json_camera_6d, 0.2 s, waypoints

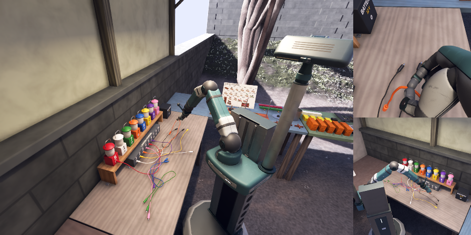R 13 28 1540, -65 63 42, 50 -6 86, 0, tips 18 36 106, 19 50 108, 7 44 65. Base. Camera 1752, 2 -86 -51
{"arm": {"position": [0.013, 0.028, 1.540], "rotation": [-0.566, -0.775, 0.281, 0.505, -0.057, 0.862], "gripper": 0.000, "thumb": [0.018, 0.036, 0.106], "index": [0.019, 0.050, 0.108], "middle": [0.007, 0.044, 0.065]}, "base": [0.000, 0.000, 0.000]}

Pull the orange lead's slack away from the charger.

{"arm": {"position": [0.054, 0.046, 1.552], "rotation": [-0.560, -0.778, 0.287, 0.512, -0.052, 0.858], "gripper": 0.001, "thumb": [0.019, 0.039, 0.105], "index": [0.021, 0.045, 0.105], "middle": [0.007, 0.045, 0.065]}, "base": [0.000, 0.000, 0.000]}
